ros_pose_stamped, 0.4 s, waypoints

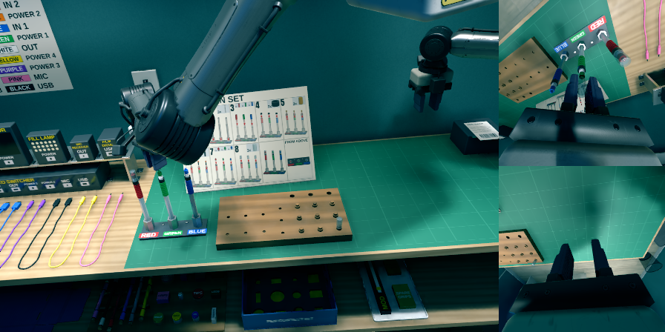R 210 -260 249, 0 0 -100, -39 -92 0, 32. L 415 468 235, 0 0 -100, 92 38 0, 15. Base. Camera -465 608 770, 75 -34 -56, -47 -88 -9
right_pose: {position: {x: 0.2097, y: -0.2601, z: 0.2487}, orientation: {x: 0.980, y: -0.199, z: 0.000, w: 0.000}}
right_gripper: {position: 0.0324}
left_pose: {position: {x: 0.4145, y: 0.4682, z: 0.2348}, orientation: {x: 0.555, y: 0.832, z: 0.003, w: 0.000}}
left_gripper: {position: 0.0153}
base: {forward: 0.0000, left: 0.0000, turn_left: 0.000}

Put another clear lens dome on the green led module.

right_pose: {position: {x: 0.2098, y: -0.2603, z: 0.2486}, orientation: {x: 0.980, y: -0.199, z: 0.000, w: 0.000}}
left_pose: {position: {x: 0.4144, y: 0.4679, z: 0.2237}, orientation: {x: 0.555, y: 0.832, z: 0.003, w: 0.000}}
left_gripper: {position: 0.0104}
base: {forward: -0.0001, left: -0.0001, turn_left: 0.000}
